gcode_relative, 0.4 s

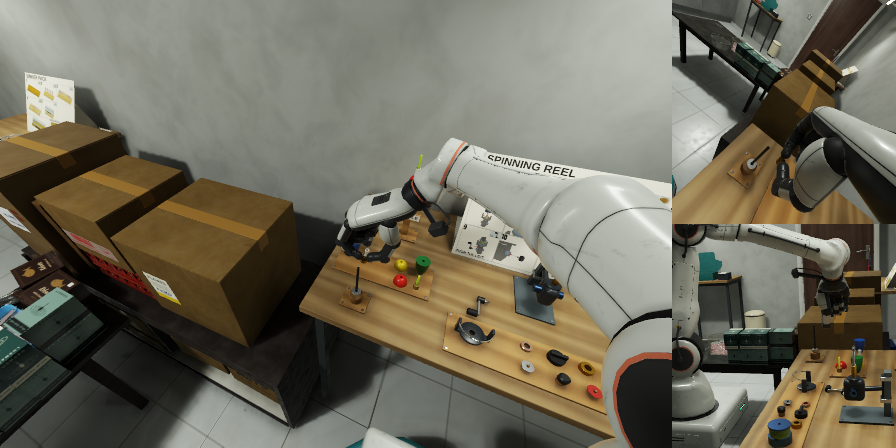R 447 296 117, -3 3 -100, -10 99 3, 0, tips 24 51 155, 26 81 157, 9 62 96, -14 59 85, -30 58 77. Camera 19 190 607, 70 29 -66, 39 -92 0

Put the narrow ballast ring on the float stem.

G91 G1 X-32.4 Y1.2 Z22.6 A0.1 B0.3 C9.6 S0.6
M100 (thumb) 0.8 1.5 -1.0
M100 (index) 0.0 -1.0 -1.0
M100 (middle) 0.1 0.6 -3.2
M100 (ring) 0.0 0.9 -3.1
M100 (little) 0.0 1.2 -2.7
